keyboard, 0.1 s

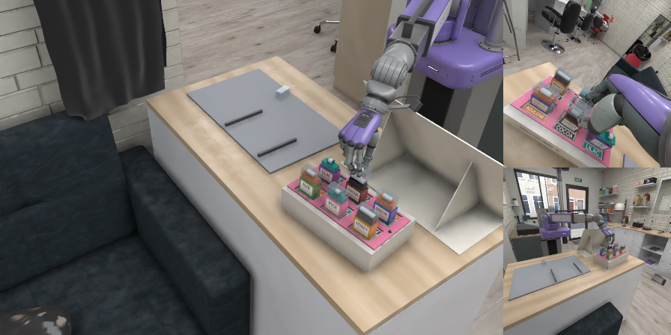R 268 820 950, 6 99 -15, -70 -7 -71, 20, tips 14 30 122, 24 66 123, 6 65 123, -8 29 66, -17 31 58. Base. Camera 1869, 1 65 76, 100 -1 0

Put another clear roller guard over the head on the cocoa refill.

> d1 f2 w1 k1 j2 x14
